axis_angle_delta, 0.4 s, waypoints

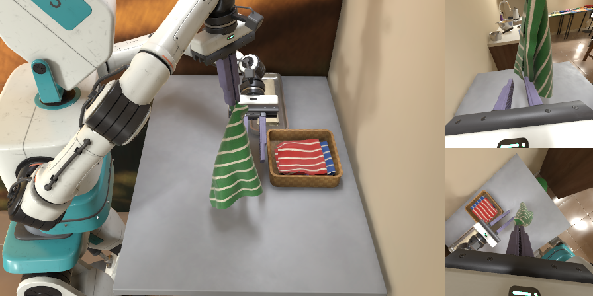R 458 -74 372, 13 -6 -99, -81 -58 -8, 3. L 520 -56 167, -9 -89 -45, -99 10 0, 30. Base. Camera 357 -829 938, 8 72 -68, 99 -10 0

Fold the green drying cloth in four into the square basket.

right position: 0.0 0.0 0.0; gripper: 0.2
left position: -0.2 -0.2 -0.1
base: 0.0 0.0 0.0
